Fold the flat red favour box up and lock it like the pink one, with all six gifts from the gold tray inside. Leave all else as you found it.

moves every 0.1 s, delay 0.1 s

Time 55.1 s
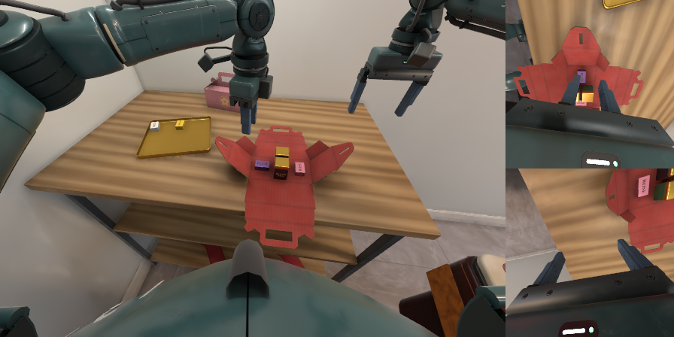C547 R573558352500600500401500513098e611515289 L497565348497600504528497596035e433517309 E499546

L460500528504518504500
L460500528504519504500e480500495
L460500528504519504500e482499495
L460499528504518504500
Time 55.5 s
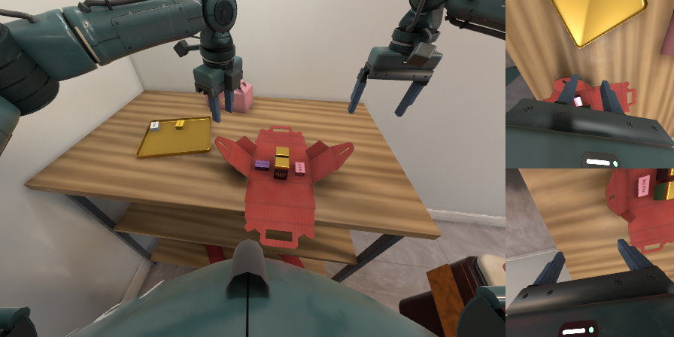C547 R573558352500600500401500513098e611515289 L478564362493599511557494582042e424518307 E499546

L461500528504518504500
L461500528504519504500
L461499528504519504500
L461500528504518503500
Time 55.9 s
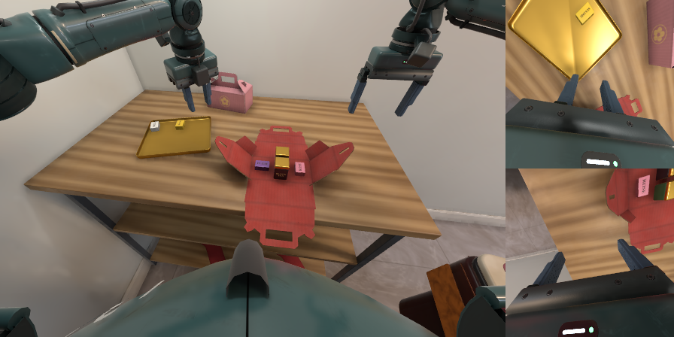C547 R573558352500600500401500513098e611515289 L460564374492598519578494563042e418520306 E499546

L461501528504518504500
L462505527504519504500e493504498
L466513525504519504500
L472524521504518504500
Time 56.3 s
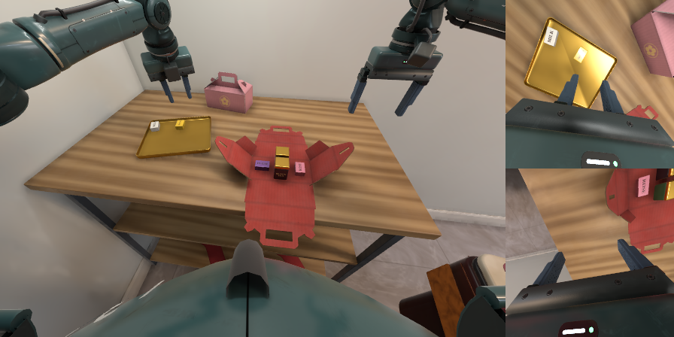C547 R573558352500600500401500513098e611515289 L445564385493597525591495542042e414522305 E499546

L482533514504518504500
L492534508504516503500
L498530503503511502500
L500520501501506501500
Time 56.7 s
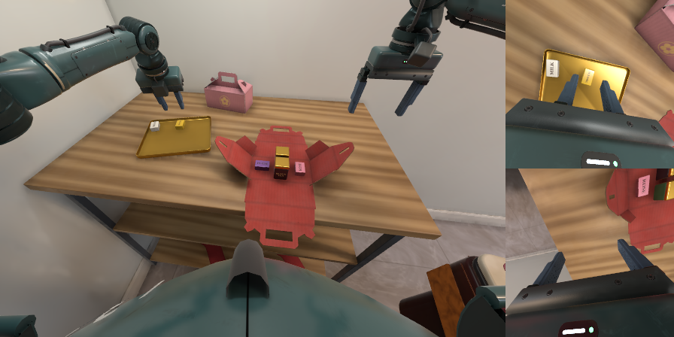C547 R573557352500600500401500513098e611515289 L434578392496594533599499513042e410529304 E499546

L500509500
hold
hold
hold
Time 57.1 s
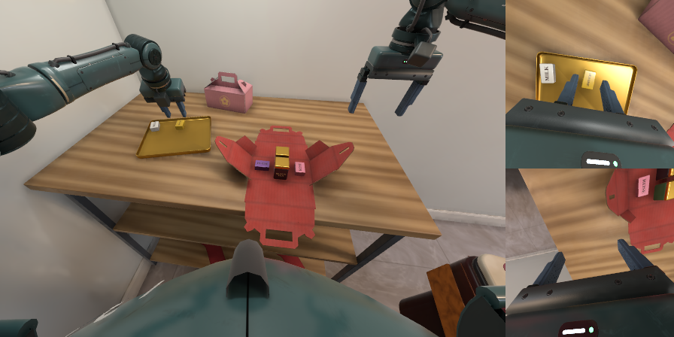C547 R573558352500600500401500513098e611515289 L434583393497594534600500507042e409532304 E499546

L500511500
L500522501
L500524501500499500500e501508501
L501517501e501503500
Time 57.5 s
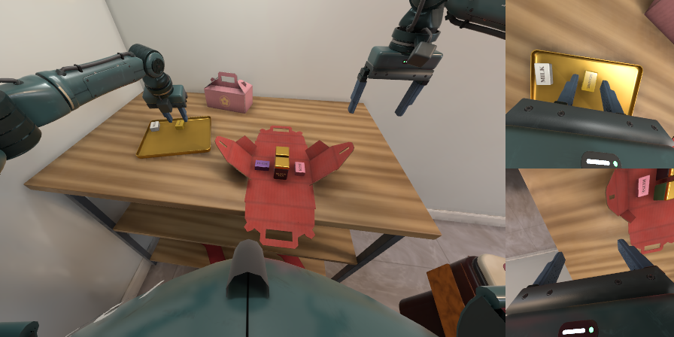C547 R573558352500600500401500513098e611515289 L434589393497594533600500508042e409535304 E499546

L500508500e500502500
hold
hold
L500500500500500500482
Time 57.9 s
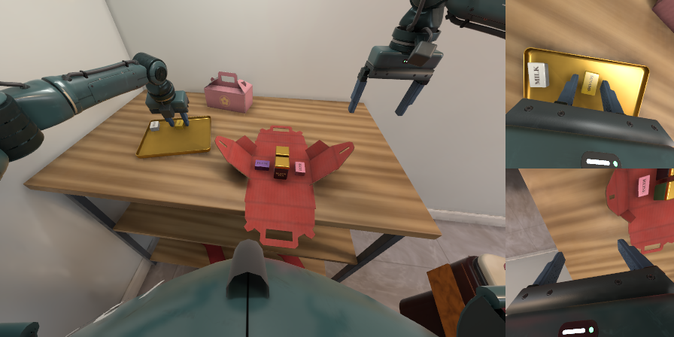C547 R573557352500600500401500513098e611515289 L434592393497594534600500508042e409536304 E499546

hold
hold
hold
hold
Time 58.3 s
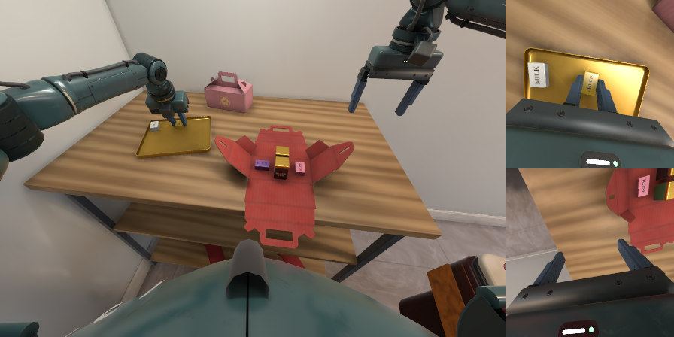C547 R573557352500600500401500513098e611515289 L434592393497594534600500508026e409536304 E499546

hold
L500488500
L500474500500499500500
L500463499500493500500
L502459497500486500500
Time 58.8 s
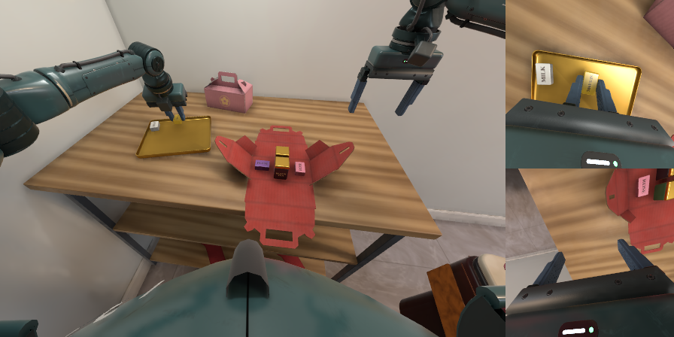C547 R573557352500600500401500513098e611515289 L434585393496594534599500510026e409533304 E499546

L510458492500483500500
L520462485500482500500
L530475479500482500500e509479500
L536488474500482500500
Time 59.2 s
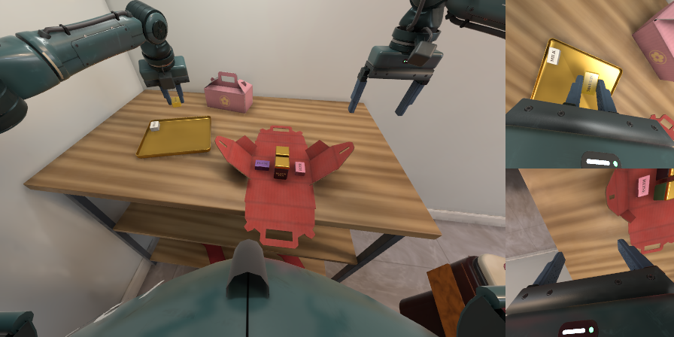C547 R573557352500600500401500513098e611515289 L440568388488594532593500536026e412525304 E499546

L540496472500482500500
L541499471500482500500
L541500471499482500500
L541501471499482499500
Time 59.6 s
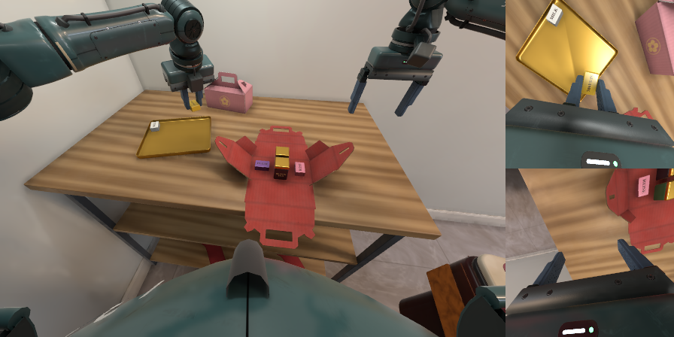C547 R573558352500600500401500513098e611515289 L458566376479594528581500559026e417520305 E499546

L541501471500482499500e525493505
L540500471500482500500
L541500471499481500500
L542501470499481499500
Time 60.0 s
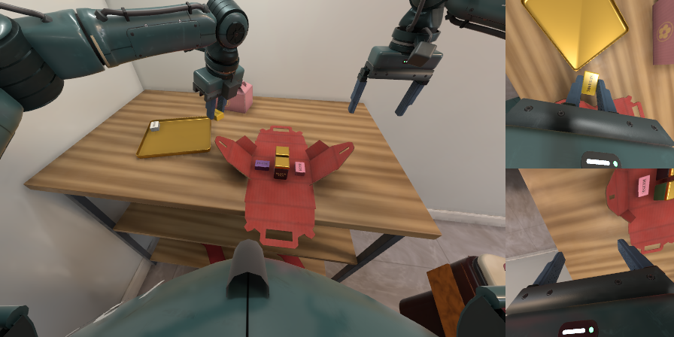C547 R573557352500600500401500513098e611515289 L473566365473594522564500577026e428517308 E499546

L541501470500482499500
L541501470500482500500e535496500
L540507472499482500500e537492497
L537514474500482500500e535497497
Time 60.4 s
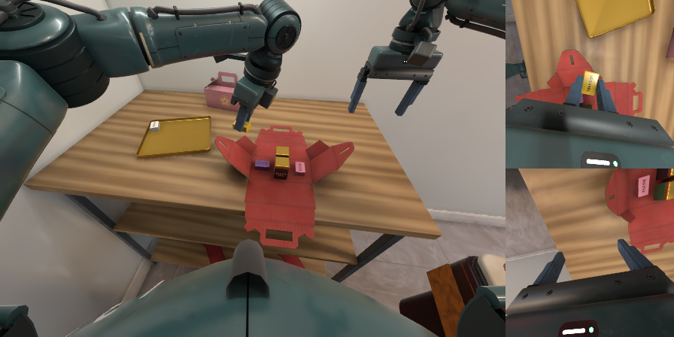C547 R573557352500600500401500513098e611515289 L492566352469594514540500591026e443516309 E499546

L528526480500482500500e527510500
L518537486499483499500
L509538493500489499500
L503532498
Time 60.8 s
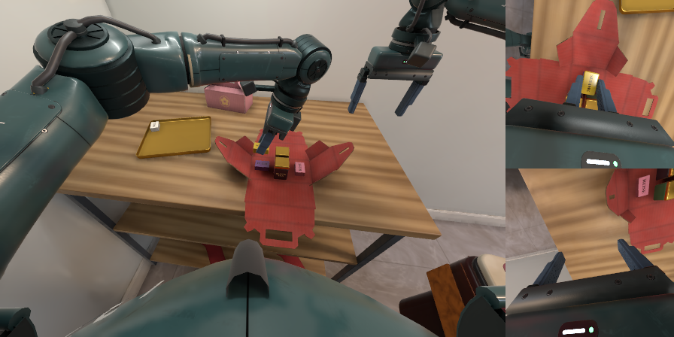C547 R573558352500600500401500513098e611515289 L505577343466594504515501599026e455520309 E499546

L501525500
L500518500
L500509500
hold
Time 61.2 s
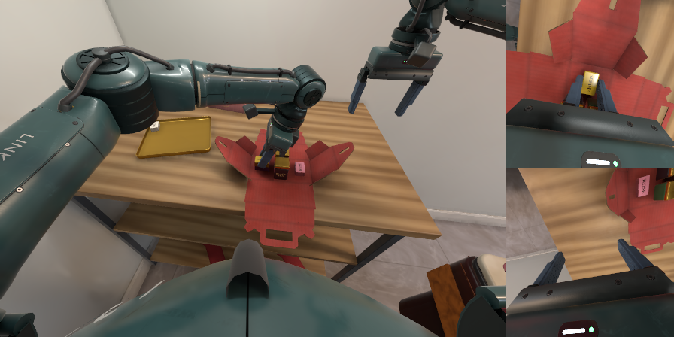C547 R573558352500600500401500513098e611515289 L505589342466594504511500599026e456526310 E499546

hold
L500500500
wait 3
L500500500500500500509
hold
hold
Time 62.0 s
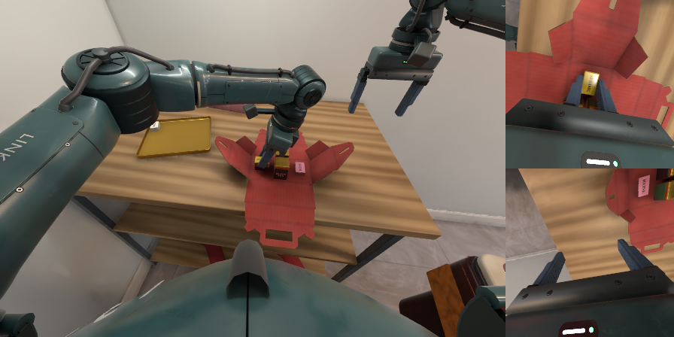C547 R573558352500600500401500513098e611515289 L506589342466594504511500599026e456526310 E499546

hold
hold
L500495500
L500487500
L500480500
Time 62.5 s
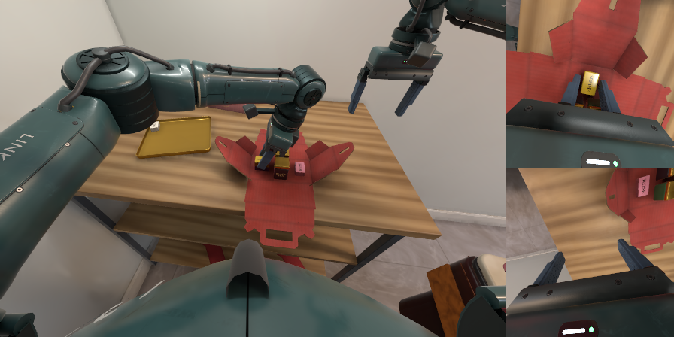C547 R573558352500600500401500513098e611515289 L506589342466594504511500599035e456526310 E499546

L499475500
L498471501
L496468502
L490469505500498500500e495476494
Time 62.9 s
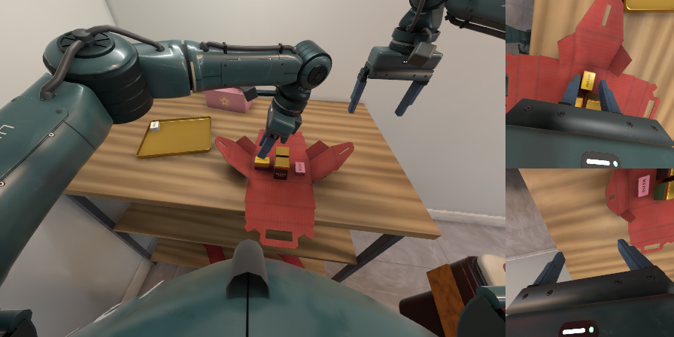C547 R573558352500600500401500513098e611515289 L505577342466594504511500599035e456521309 E499546

L484472508501497499500e490474494
L477479512503492497500e481483497
L472487514504486496500e474492499
L469494515505483496500e472496500
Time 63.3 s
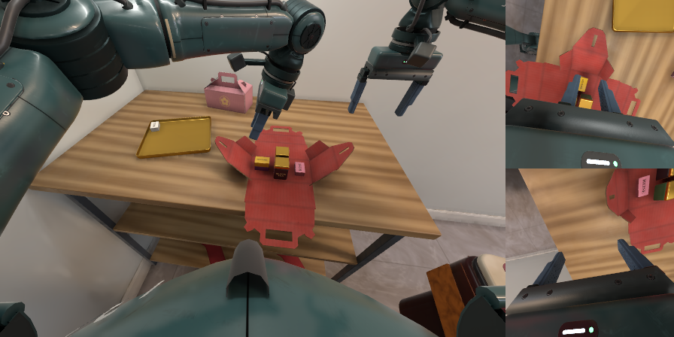C547 R573558352500600500401500513098e611515289 L498565346468595504505497600035e450512308 E499546

L469498516506483495508
L469500516506483495500
L469500516505483495500
L469500516505483495500
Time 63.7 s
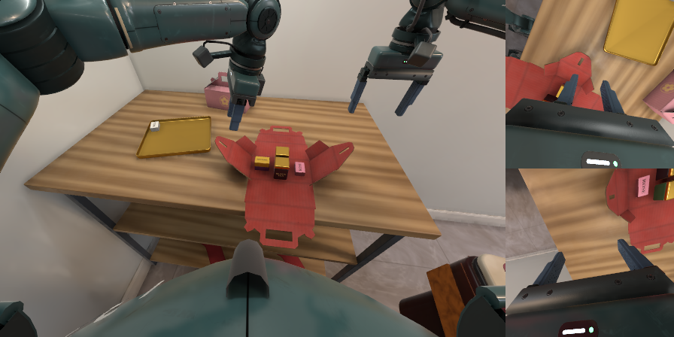C547 R573557352500600500401500513098e611515289 L485564353474596504479490597043e438511307 E499546

L469500516506483495500
L469500516506483496500e477499495
L469500516505483496500e480499495
L469500517506483495500e479501495
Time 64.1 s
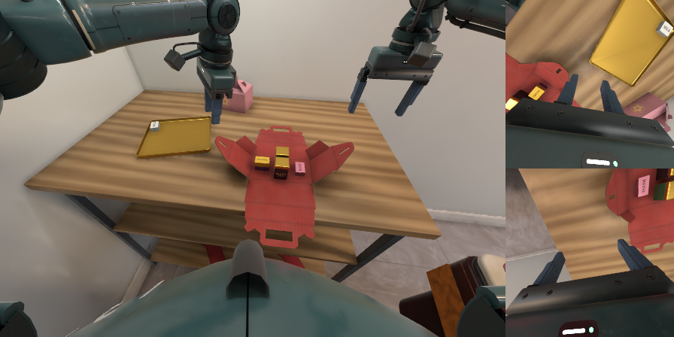C547 R573558352500600500401500513098e611515289 L471564359479598506453484587043e427512306 E499546

L468500517506483495500e479503495
L469500516506483495500e481503495
L469500517506483495500e482503494
L468500517506483495500
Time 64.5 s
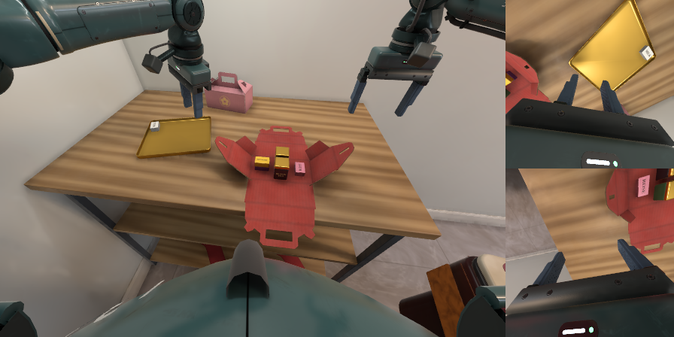C547 R573558352500600500401500513098e611515289 L459564366484598510434482573043e418513303 E499546

L468500516505483495500
L469500516505483495500
L469500517506483495500
L468500517506483496500
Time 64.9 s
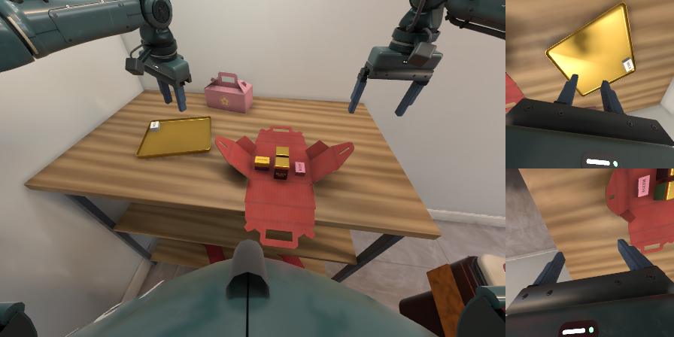C547 R573558352500600500401500513098e611515289 L445564373488598514416483551043e411515301 E499546

L468500517506483496500
L469499517506483495500e493502497
L468500517506483495500e494502497
L468504516506484495500e493506498
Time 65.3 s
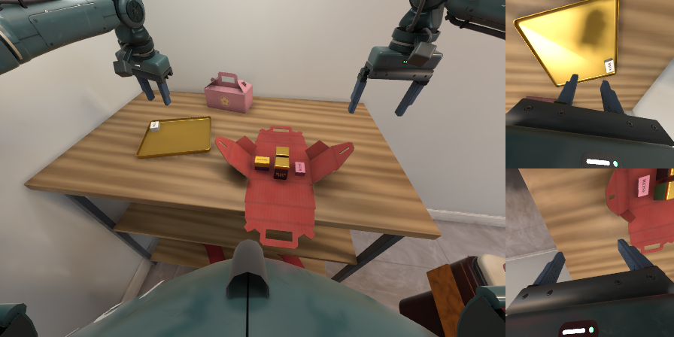C547 R573558352500600500401500513098e611515289 L429564381491597521404486522043e407517300 E499546

L470511515506484495500e493510500
L475518514506483495500e494511500
L481524511506482495500e493512499
L489527507506483495500e491512498
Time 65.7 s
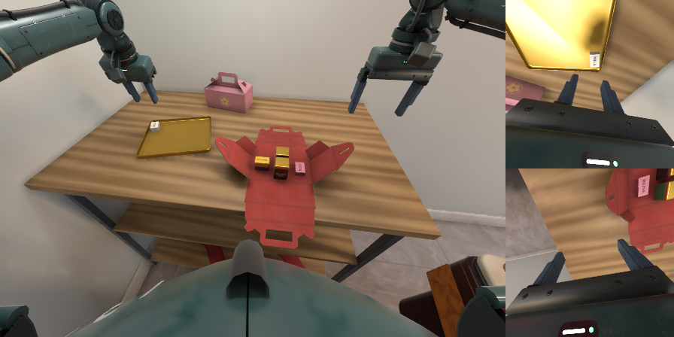C547 R573558352500600500401500513098e611515289 L416568388492596527400493496043e404521299 E499546

L495526504506484496500
L498524501504489497500
L500520500501495498500
L500512500
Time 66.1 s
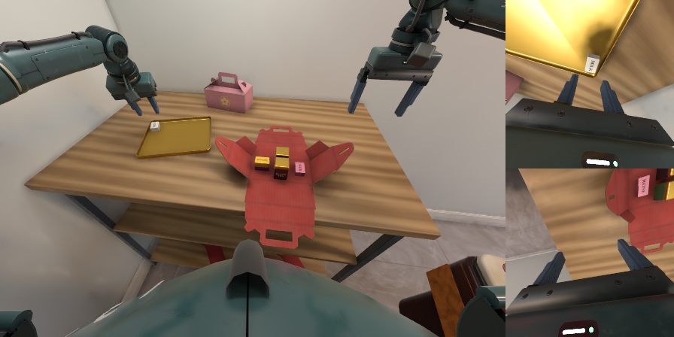C547 R573558352500600500401500513098e611515289 L413580390491594533404500473043e401526298 E499546

hold
L500501500
L500500500
L500501500
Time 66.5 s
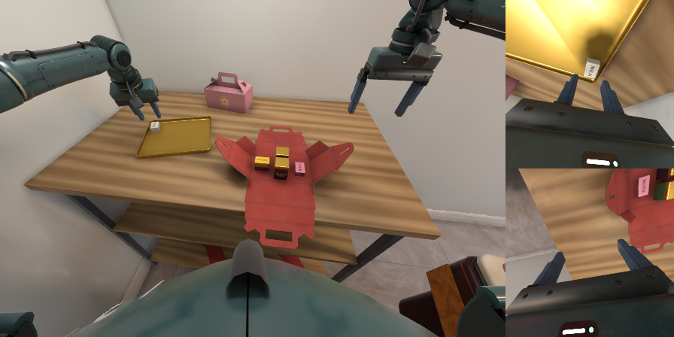C547 R573558352500600500401500513098e611515289 L413583390491594533404500472043e401527299 E499546

L500507500
L499516500500501500500
L499518500
L500515500
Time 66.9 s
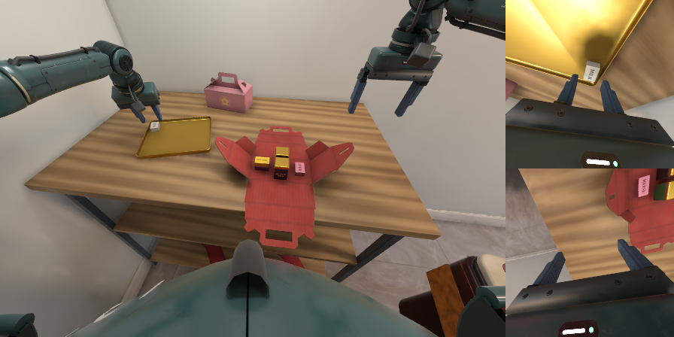C547 R573558352500600500401500513098e611515289 L413585390491594533404500472043e401529299 E499546

L500509500
hold
hold
L500500500500500500481
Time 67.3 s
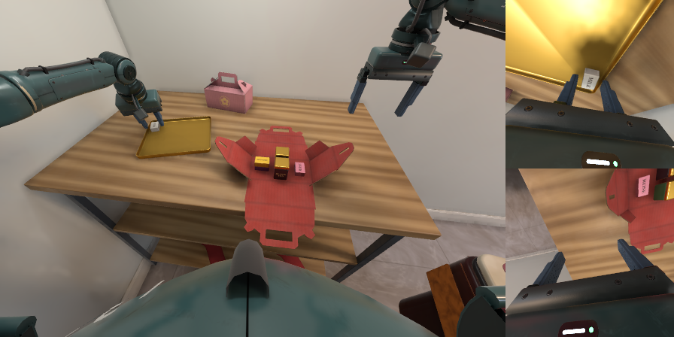C547 R573558352500600500401500513098e611515289 L412591390491594533404500473043e400531299 E499546

hold
hold
hold
hold
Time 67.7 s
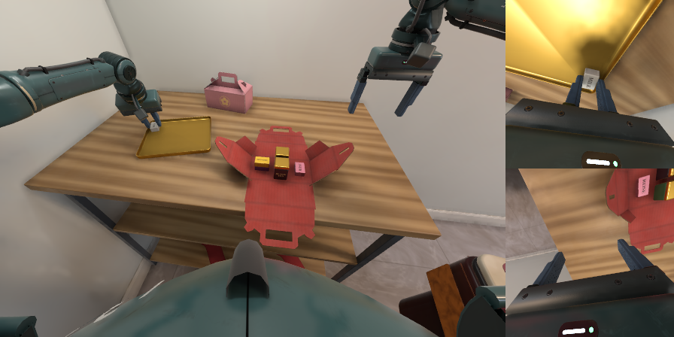C547 R573558352500600500401500513098e611515289 L412591390491594533404500473026e400531299 E499546

hold
L501489500
L501478500500501500500
L501468500500505500500e500485497
L502464499500509500500e499482495
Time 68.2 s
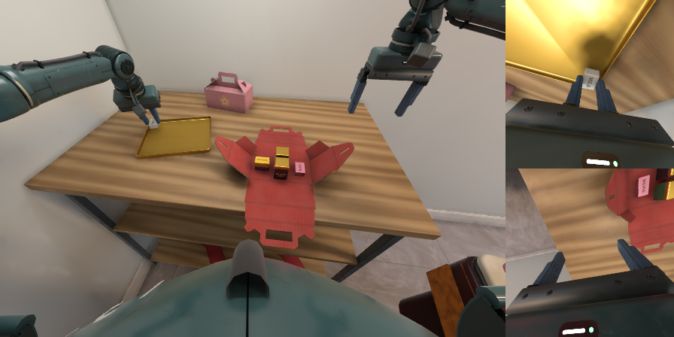C547 R573558352500600500401500513098e611515289 L413586390491594533404500474026e400529299 E499546

L510462496500513501500
L520464492500516501500
L531474488500518500500
L538485485500519500500
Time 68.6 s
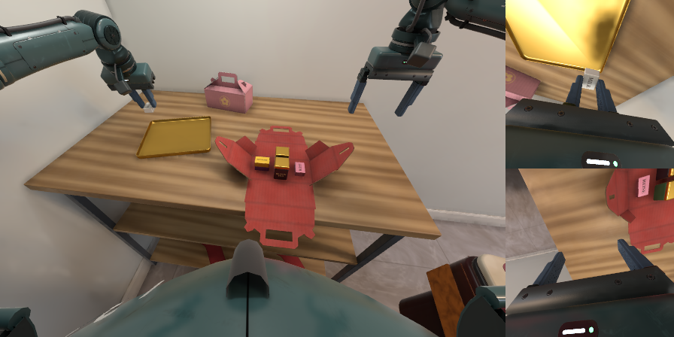C547 R573558352500600500401500513098e611515289 L417570388497594534400500492026e400522297 E499546

L541493483500519500500
L542498482500518500500e499496498
L543500482500518500500e502496501
L544500482500518500500e504498503
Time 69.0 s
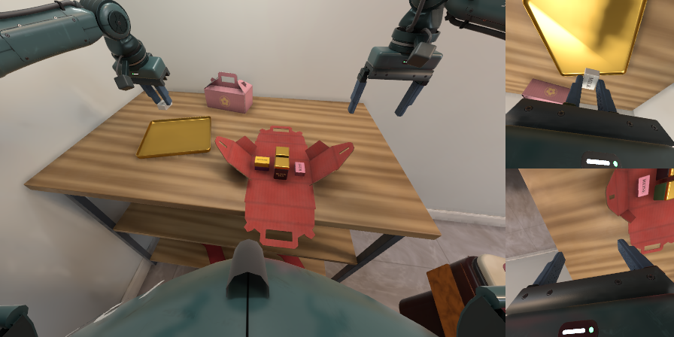C547 R573558352500600500401500513098e611515289 L435566381507594534402500520026e398520295 E499546

L544500482500518499500e505500504
L543501482499519499500e508498505
L542500482500519500500
L543500482500518500500
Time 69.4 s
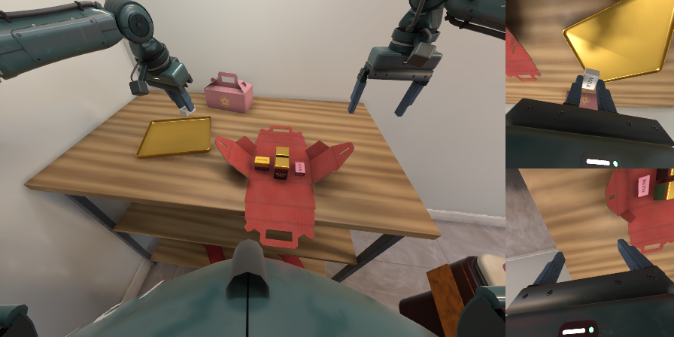C547 R573558352500600500401500513098e611515289 L454566373516594530412500547026e401519297 E499546

L543500482500518500500
L543500482500518500500
L543500481500518500500
L542501481499518500500e518499509
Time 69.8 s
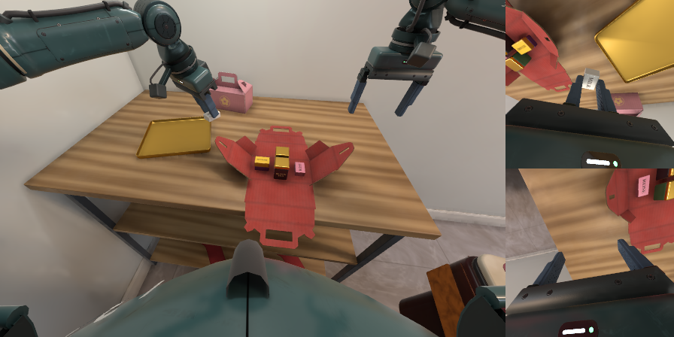C547 R573558352500600500401500513098e611515289 L471566366523594526426500567026e406519300 E499546

L542500481500519500500e520498509
L542500481500519500500e522499509
L542500481500518500500
L542500482500518499500
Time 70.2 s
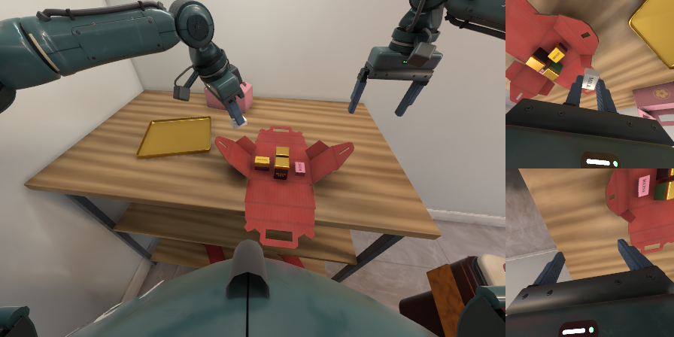C547 R573558352500600500401500513098e611515289 L492566357529594517451500587026e415519304 E499546

L542500481500518500500
L542500481500518500500
L542500481500518500500e531501507
L541503481500518500500e533502506
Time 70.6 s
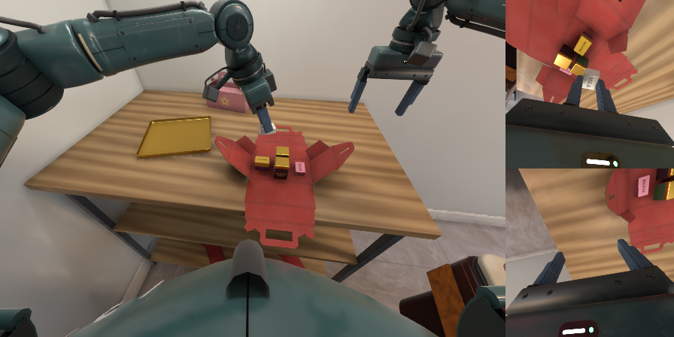C547 R573557352500600500401500513098e611515289 L511566349533594508477500597026e427520309 E499546

L539509482500518500500e532506505
L535518484500517499500e530512505
L525526488500513499500e521516504
L515532493500508500500e513518503
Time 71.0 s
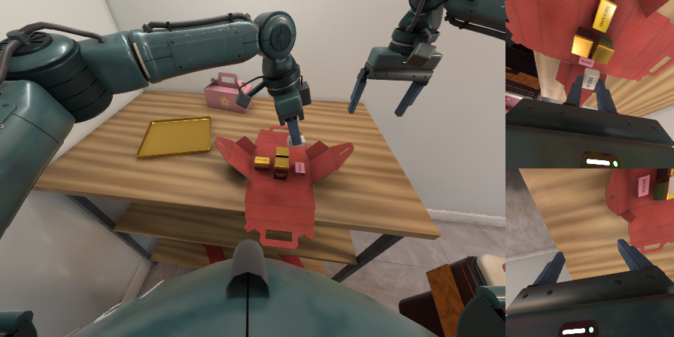C547 R573558352500600500401500513098e611515289 L528570341534594499504500600026e441523311 E499546

L507531497e504517502
L502527499e502512502
L500521500
L500515501
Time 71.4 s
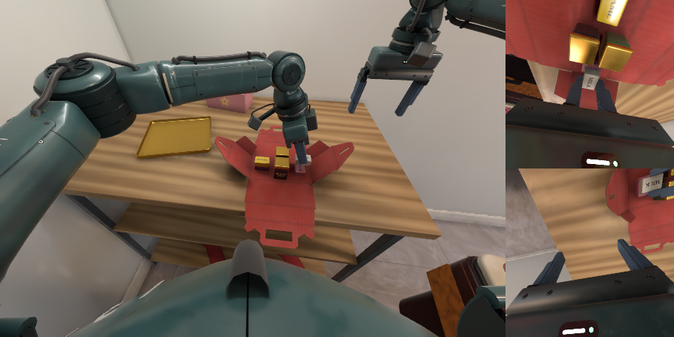C547 R573558352500600500401500513098e611515289 L532583339534594496511500599026e445530312 E499546

L499508500
L499502500
hold
hold
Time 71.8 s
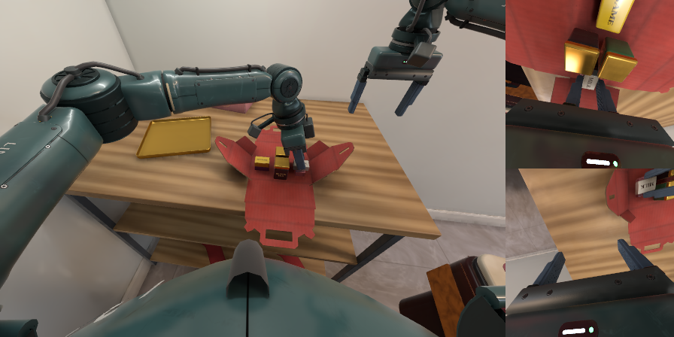C547 R573558352500600500401500513098e611515289 L532587339534594496511500599026e444532312 E499546

L500501500500500500510
hold
hold
hold
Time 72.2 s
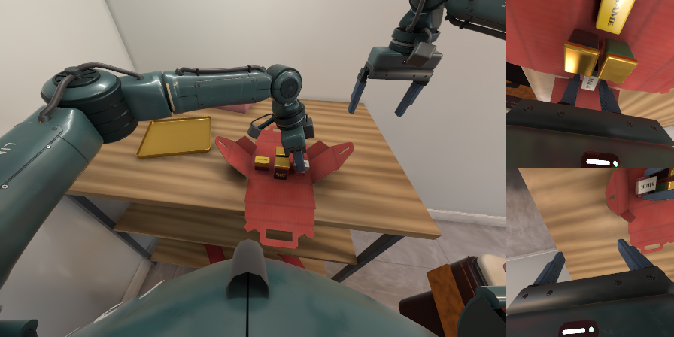C547 R573558352500600500401500513098e611515289 L532588339534594496511500599036e444532312 E499546

R495501504501500500500 L500492500
R485503512502500500500 L500480500
R475504521503500500500 L497469498501500501500
R468505527504500499500 L493463494503500503500
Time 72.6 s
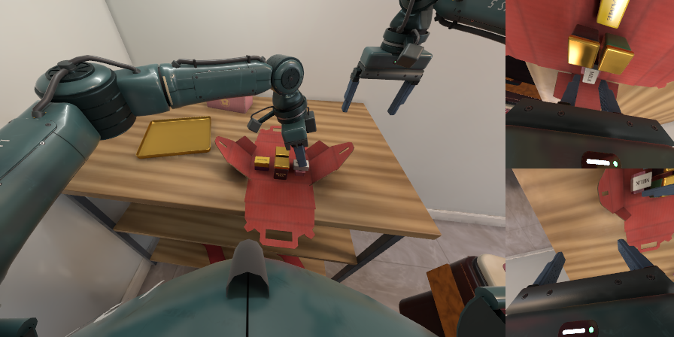C547 R569558356500600502401500513098e609515291 L532582339534594496511500599036e444530312 E499546

R464505530504500499500 L485466484505499504540e485472495
R461505533504500500500 L475477473506499504540e472473493
R459506534504500500500 L468488466506499504540e466479492
R459506534504499499500 L466496463505499504540e465482490
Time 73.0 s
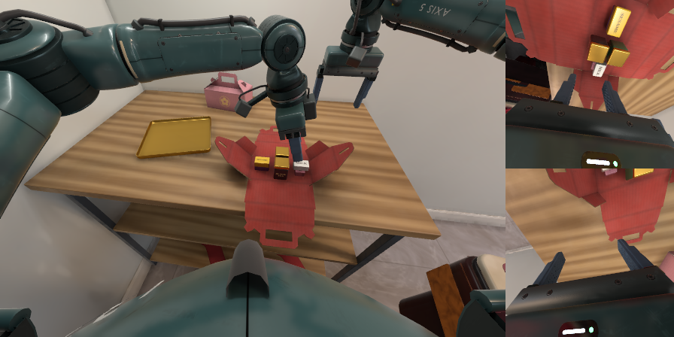C547 R553561369501600507401500513098e595514302 L524569331528596504510493599054e437519310 E499546

R460506534504499499500 L465500462505499504540
R460508533504500500500 L464502461505499505540
R462514532505500500500 L465504462505499505534
R466524529505499499500 L466509463505499505500
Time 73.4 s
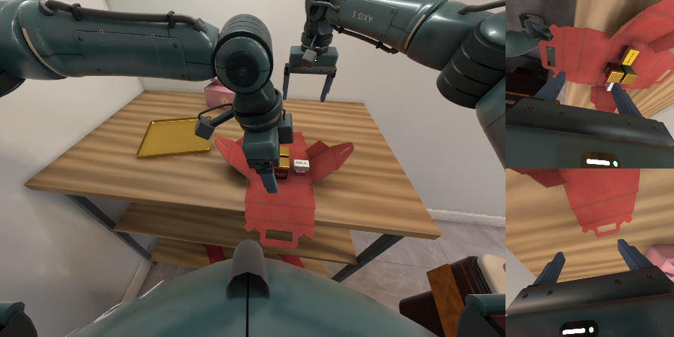C547 R535565384501599512401500512098e572517311 L509569314522597513509485598090e423512305 E499546

R475532523504499499500 L472519470505499505500
R484538515504500500500 L481529481505499504500
R494537509504500500500 L490533490505499504500e506504504
R498531504504499499500 L496530497505499505500e515501506
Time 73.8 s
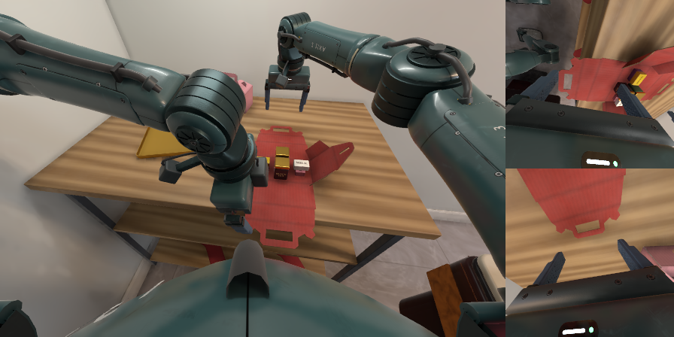C547 R525579392502598517401500512098e555526314 L498578302516596522508477597110e417511302 E499546

R500520501 L499520500504499504500e513502506
R500508500502500500500 L500508500e506502503
R500502500
hold
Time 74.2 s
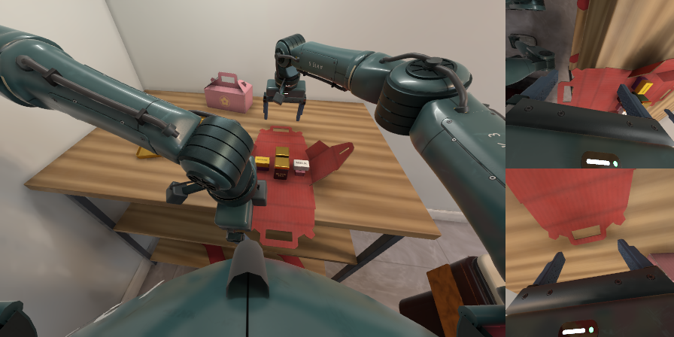C547 R525587393503598521401500511098e558530315 L497585302511596526508473596110e421512304 E499546

hold
R501511501 L501509503507499499500
R502522502 L501517506514499498500
R502523502 L502518509515499498500
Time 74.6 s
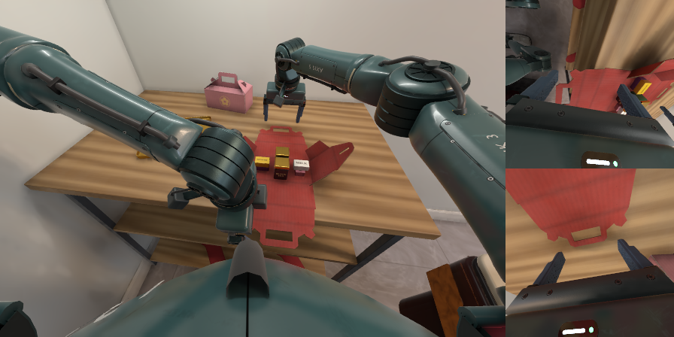C547 R525588393502598521401500511098e559531315 L498587303511595530508469595110e422512305 E499546

R500517501501501500475 L502515511515498498500
R499509500 L502511512511499499500
R500503500 L502506512506500499500
L501503508503500499500
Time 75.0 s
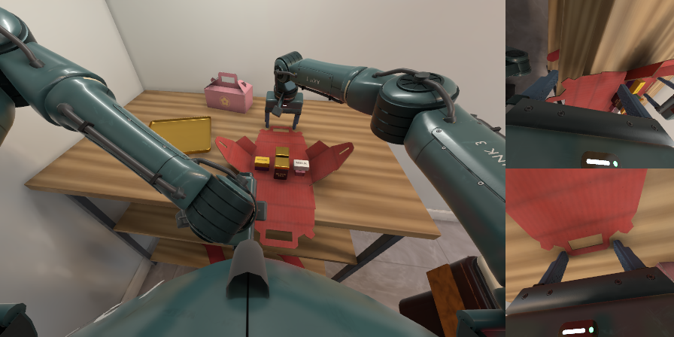C547 R525595393502597522401499512080e559534315 L498594308513585550505449586110e429515307 E499546

L501501503
hold
L500500500
R502501500 L500499500
R502496499 L500495502
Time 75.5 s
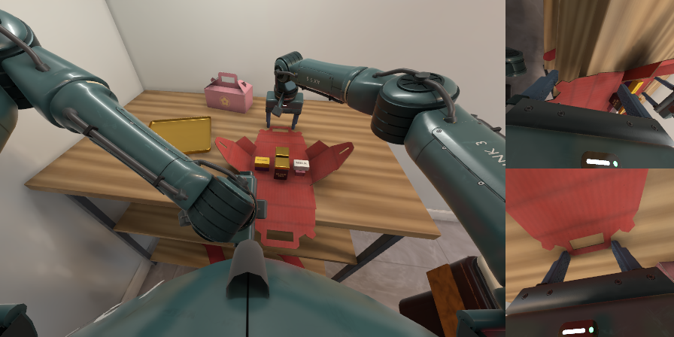C547 R525595393502598522401499512077e559534315 L499594309513584552505447585110e429516308 E499546

R501490498 L501490504
R500482497 L501485504
R499477495 L500480505500500498500e491486492
R498472492 L500475507500499497500
